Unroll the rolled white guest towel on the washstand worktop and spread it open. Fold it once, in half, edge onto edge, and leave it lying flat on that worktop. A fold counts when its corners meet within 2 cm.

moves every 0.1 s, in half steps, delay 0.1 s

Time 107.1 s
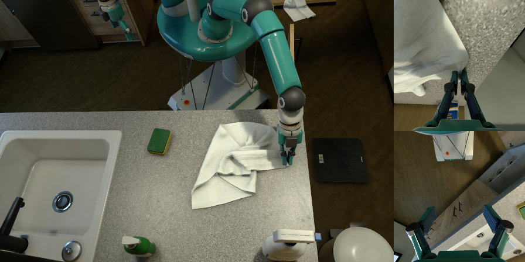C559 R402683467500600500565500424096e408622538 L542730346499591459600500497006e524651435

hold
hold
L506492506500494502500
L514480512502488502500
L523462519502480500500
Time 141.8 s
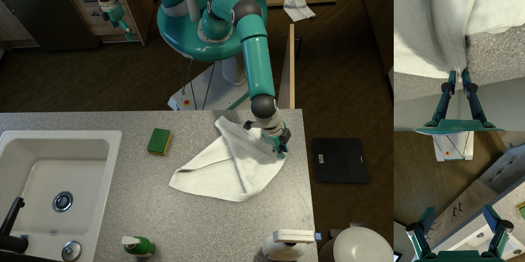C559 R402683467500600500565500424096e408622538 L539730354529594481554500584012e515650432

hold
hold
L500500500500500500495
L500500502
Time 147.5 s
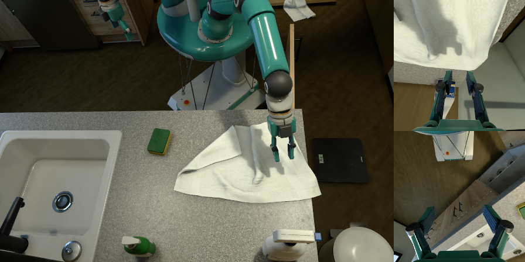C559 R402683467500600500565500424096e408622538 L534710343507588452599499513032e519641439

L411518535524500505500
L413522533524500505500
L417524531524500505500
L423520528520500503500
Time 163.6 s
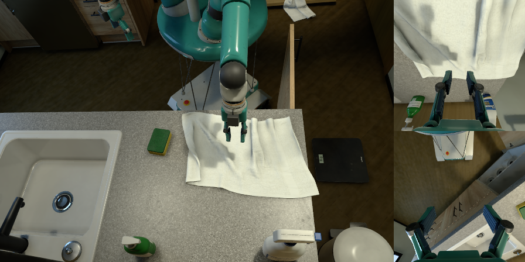C559 R402683467500600500565500424096e408622538 L498704356498596473599498485032e507634442

L411530453484498503500
L413532453484498503500
L415534453484498503500
L419532453484498503500
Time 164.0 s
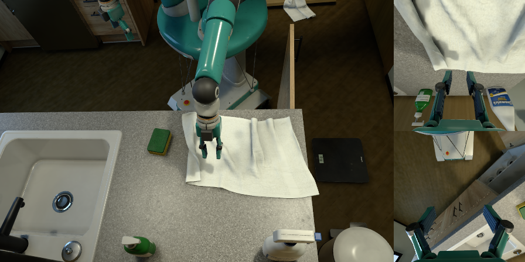C559 R402683467500600500565500424096e408622538 L478711346497592462599498487032e498640436

L425528458486500504500
L443520468490500504500
L465514481492498502500
L484504491
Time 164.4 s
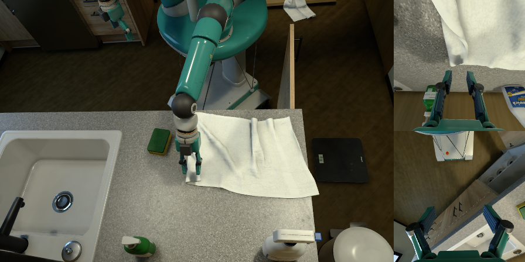C559 R401683467500600500565500424096e408622538 L462717337495588454599499488032e489649430

hold
hold
hold
hold
hold
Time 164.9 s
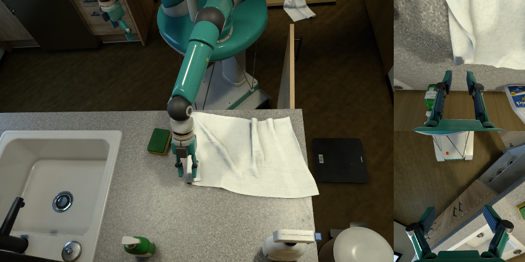C559 R402683467500600500565500424096e408622538 L460718335495587452599499489032e488650429

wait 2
L506504500
L512512500500496502500
L516522499502494502500
L520528499502492500497
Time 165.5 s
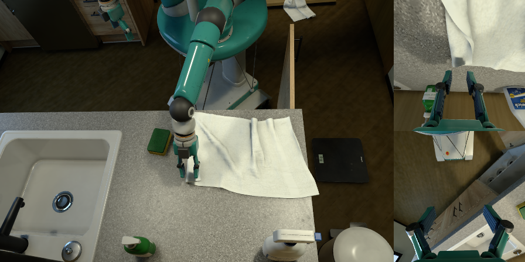C559 R402683467500600500565500424096e408622538 L462720335495587452600500491032e488651429

L520530499502490500500
L518528499500492500500
L516522499500494500500
L514516500502494500500
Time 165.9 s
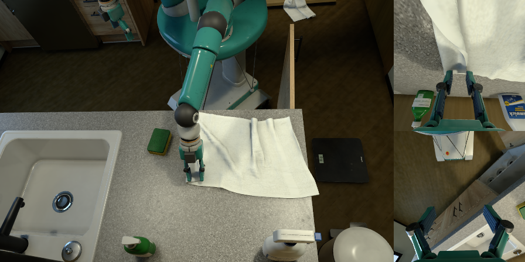C559 R402683467500600500565500424096e408622538 L466727335498588452600500497029e489653427

L508506500
L502500500
L502500500500500498490
L500500500500500498490
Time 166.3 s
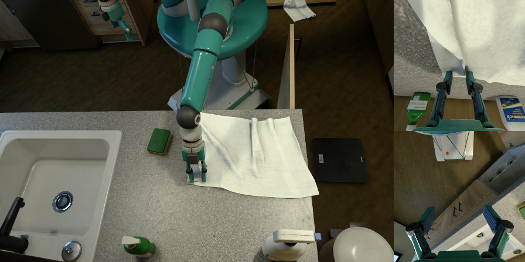C559 R402683467500600500565500424096e408622538 L467729335499588453600500499030e490655427

L500500500500500500490
L502500500500500500490
L502500500500500500490
L502500500500500500490
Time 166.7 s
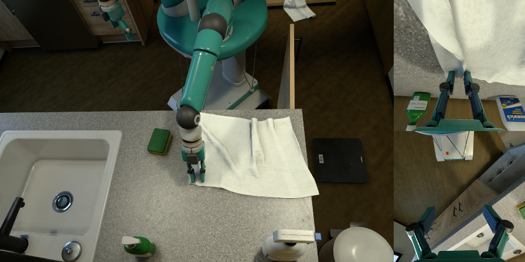C559 R402683467500600500565500424096e408622538 L467729335499588453600500499020e489655427

L502500502500500500490
L502500502500500498493
L500500500500500498495
L500500500
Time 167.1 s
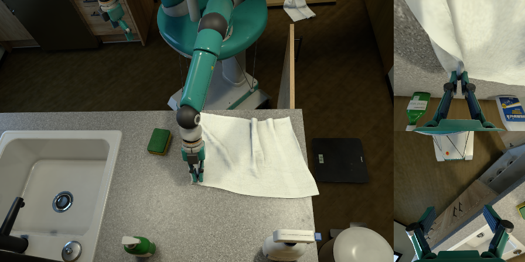C559 R402683467500600500565500424096e408622538 L467729335500588453600500499007e490654427

hold
hold
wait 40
L496488500500502502500
L490476500498504504500
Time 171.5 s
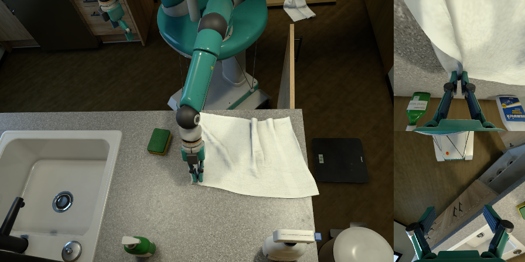C559 R402683467500600500565500424096e408622538 L467729335500588453600500499007e489655427

L478460499498506504500
L470452501498506504500
L470460501498506504500
L476476501500506504500
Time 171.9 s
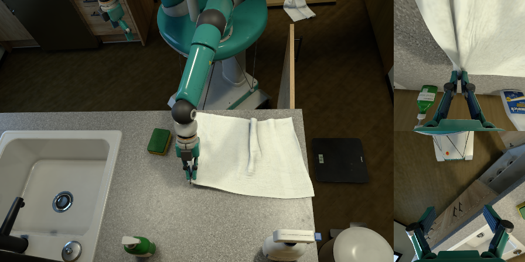C559 R401683467500600500565500424096e408622538 L462721335495587451600503495007e489652428

L488486500
hold
hold
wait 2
L504508500
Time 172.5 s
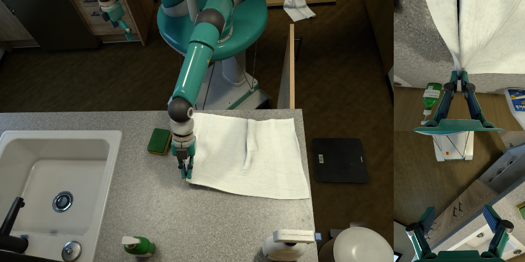C559 R402683467500600500565500424096e408622538 L459719334493587452600504493007e488652429

L506518500500500498500
L508528500500498496500
L510534500500498496500
L510530500498500496500
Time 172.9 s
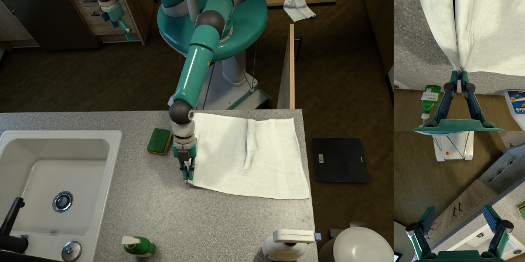C559 R402683467500600500565500424096e408622538 L460723334495587452600503494007e487653428

L508520500498500496503
hold
L500502502500500500510
L500496500500500500500
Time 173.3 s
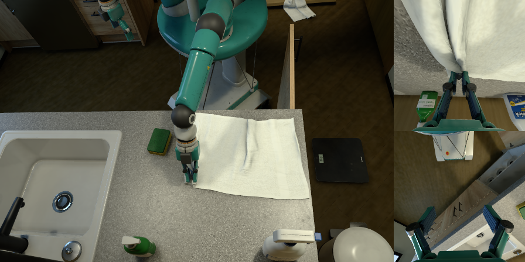C559 R402683467500600500565500424096e408622538 L462728334497587451600500494010e488655427

L500494500500500500512
L500492500
hold
hold
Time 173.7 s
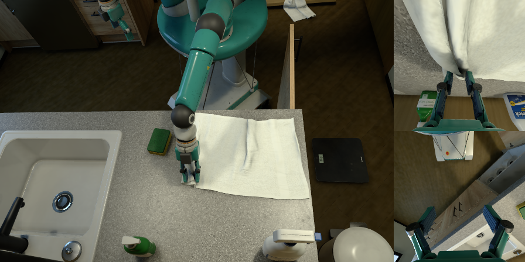C559 R402683467500600500565500424096e408622538 L462727334497587451600500494028e488654427

hold
L500490502
L500482502
L496472502
L492464502500500500505
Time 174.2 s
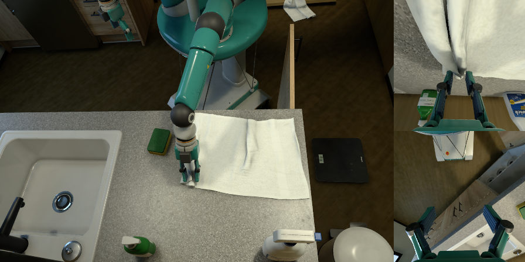C559 R402683467500600500565500424096e408622538 L462726334497587451600500494028e488654427

L484464501
L480468501500500500506
L480478503
L486486502
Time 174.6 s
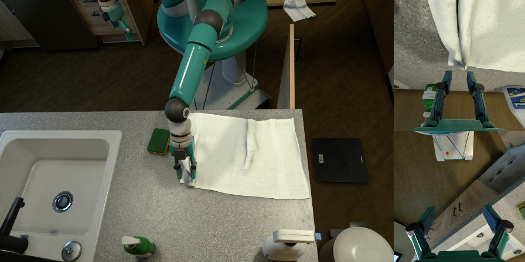C559 R402683467500600500565500424096e408622538 L458719335497587451600500494034e486652428

L494492502
hold
hold
hold
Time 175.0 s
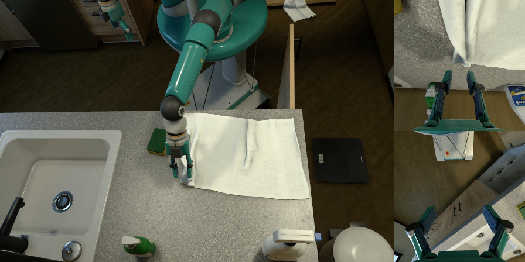C559 R402683467500600500565500424096e408622538 L456717335497587451600500494034e485652429

L502504504502496500500
L504512508504490500497
L504520514506486500500
L505524518506482500500
L505526518508480500495
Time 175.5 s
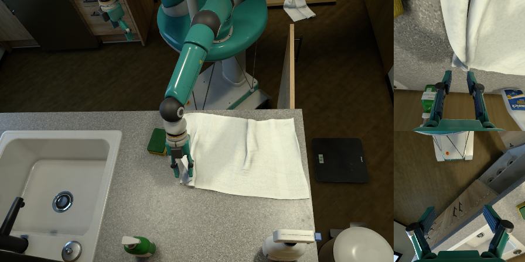C559 R402683467500600500565500424096e408622538 L457720336500589454600500500034e484653428

L505526518508482500500
L504522514506484500500
L504514512504488500500
L504504506
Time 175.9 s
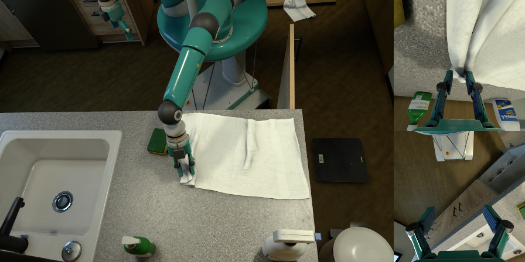C559 R402683467500600500565500424096e408622538 L458726340506591459599500514029e483654428

L502498502
hold
L500498500500500500490
L500498500500500500490
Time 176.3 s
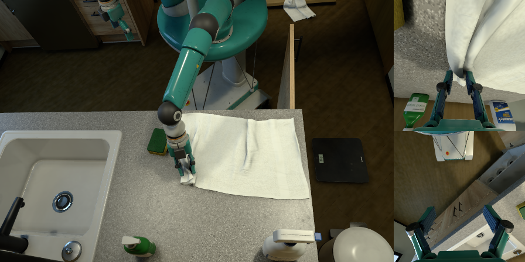C559 R402683467500600500565500424096e408622538 L458727341507591459599500516029e483654428

L502498502500500500490
L502496502500500500490
L502496500500500500491
L500498500500500500494
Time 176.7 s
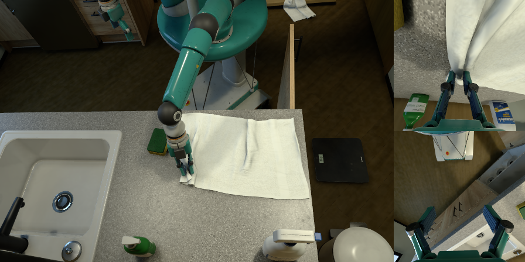C559 R402683467500600500565500424096e408622538 L458727341507591460599500516013e483654428

L500498500500500500495
hold
hold
hold
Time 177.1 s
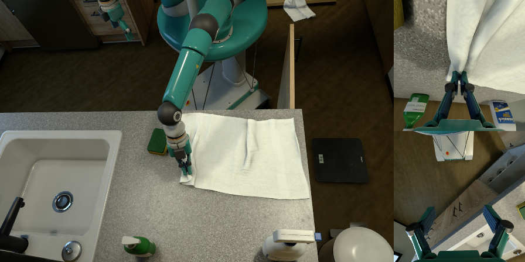C559 R402683467500600500565500424096e408622538 L458727341507591460599500516004e482655428

L502498502500500500490
hold
hold
hold
L498488500500502504500
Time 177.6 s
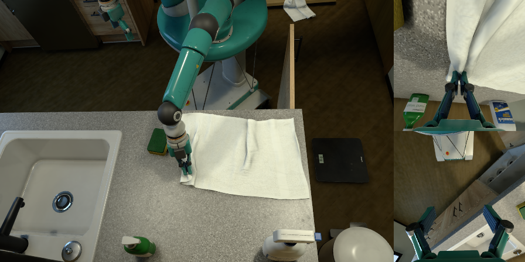C559 R402683467500600500565500424096e408622538 L458727341507591460599500516003e483654428

L494478500498506506500
L486468498496514508500
L478466499496518510500
L472472499496522510500
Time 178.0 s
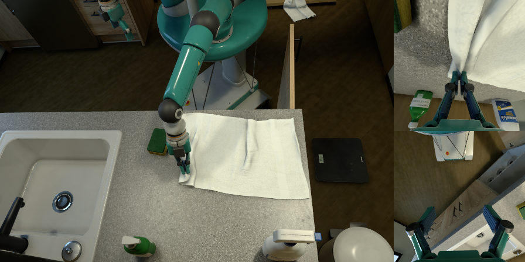C559 R402683467500600500565500424096e408622538 L456723341501591458599504511003e484652429

L466482499496522508500
L472490499496518506500
L482494501496512504500
L492496500
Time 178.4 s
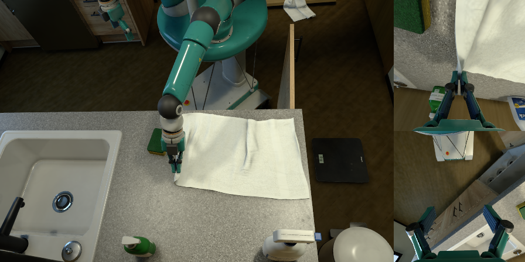C559 R401683467500600500565500424096e408622538 L450719340490589456599509496003e484650430

hold
L500498500500502500500
hold
hold
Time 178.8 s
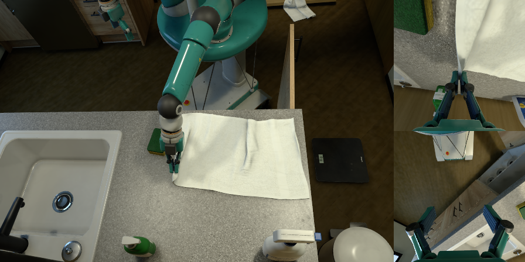C559 R402683467500600500565500424096e408622538 L448719340488589455599510493003e484650430

L496502502500502498500
L488508502498502494500
L478516503498504490500
L472524503498508488500
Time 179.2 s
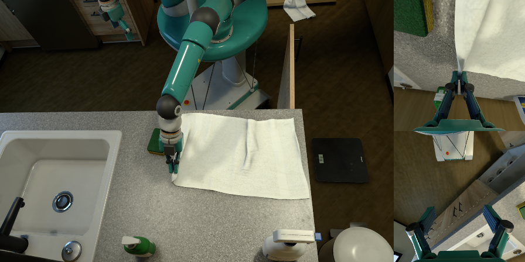C559 R402683467500600500565500424096e408622538 L447720340489589455599508492003e483651430

L472528503498508488500
L476526501498506490500
L482520501498504492500
L490512500500502494510
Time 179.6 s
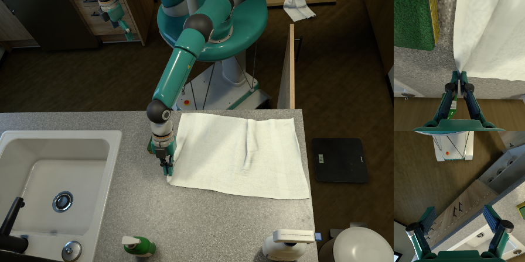C559 R402683467500600500565500424096e408622538 L441727341495589455599499487003e477656428

L494502500500502498506
L498494502500502500512
L500490502
L498490502500500500511
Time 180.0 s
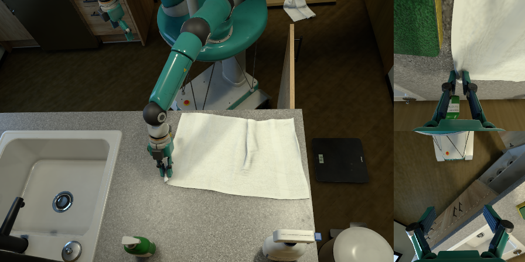C559 R401683467500600500565500424096e408622538 L439728341496589455599497486013e476657428

L498492500
L498490500
L500478502
L504462502
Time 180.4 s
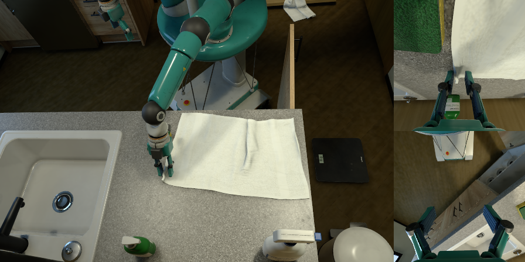C559 R401683467500600500565500424096e408622538 L439727341496589455599497486024e475657428

L516444507
L530436511504500500500
L553442520508498500500
L575458528510498498503
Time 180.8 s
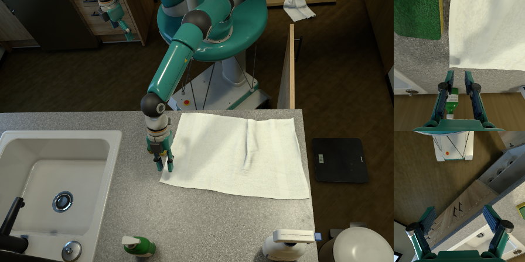C559 R401683467500600500565500424096e408622538 L442716342496590456599497486024e478652430

L591472537512500498500
L599480541514500498504
L599482541514498500500
L599482539514498498500
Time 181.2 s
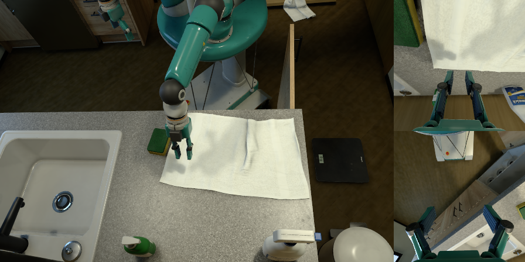C559 R402683467500600500565500424096e408622538 L461710349497593463599497486028e490641436

L599482539516500499500
L599482541516500499503
L601482541514498498500
L599484541514498498500
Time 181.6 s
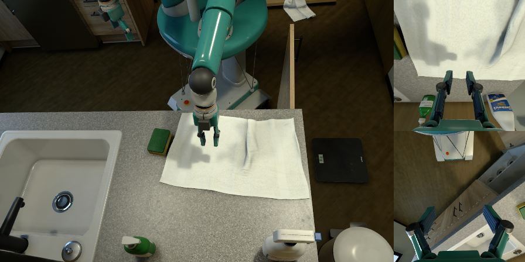C559 R402683467500600500565500424096e408622538 L482706358498596474599499486031e501634441

L599492539514498498500
L599502537512498498500
L597514537512498498500
L597522537510498498500
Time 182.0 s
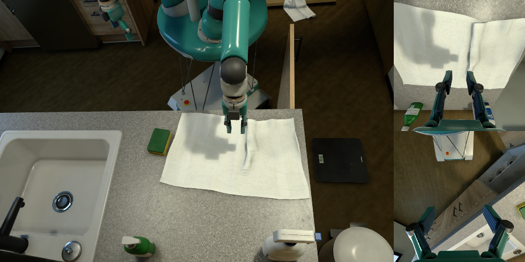C559 R402683467500600500565500424096e408622538 L504705367499599483599499488031e510631446

L597526535510498498500
L597526535510496500500
L597528535510496500500
L597528535510498498500
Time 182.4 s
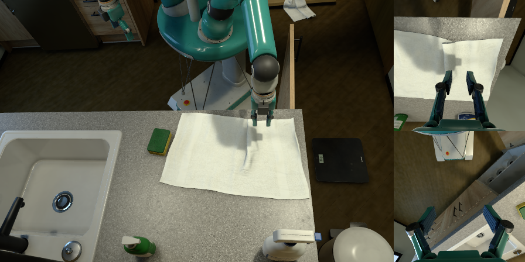C559 R402683467500600500565500424096e408622538 L526711375499600491599500490031e517632448

L593526535510498498500
L585524533508498498500
L565516524506498498500
L542510515504498498500
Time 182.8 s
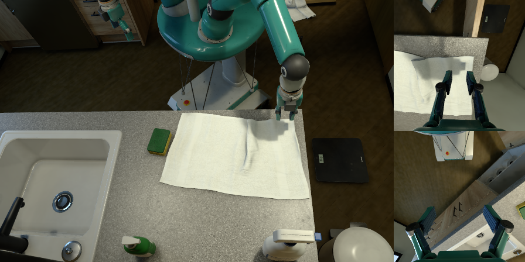C559 R402683467500600500565500424096e408622538 L546717382499600497600501491031e524635448

L520504507
hold
hold
hold
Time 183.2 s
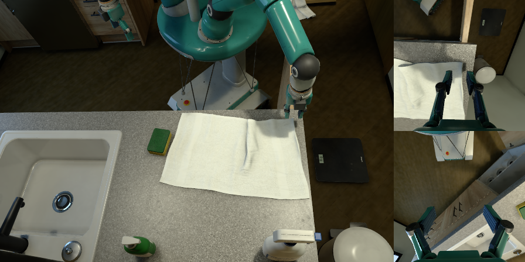C559 R402683467500600500565500424096e408622538 L552719384500600499600500492031e526636447

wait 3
L500498500
hold
hold
L500506500
L500516500502498500500
L500524502
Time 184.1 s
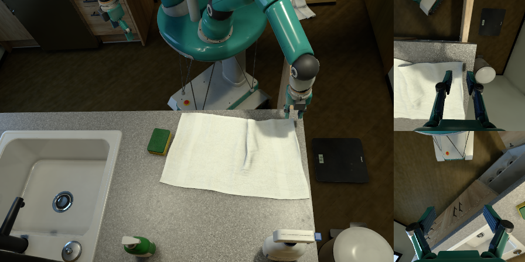C559 R402683467500600500565500424096e408622538 L551719384500600499600500492031e526637447

L500530500500498500500
L500534500498496500500
L500534502
L500526502500498500500
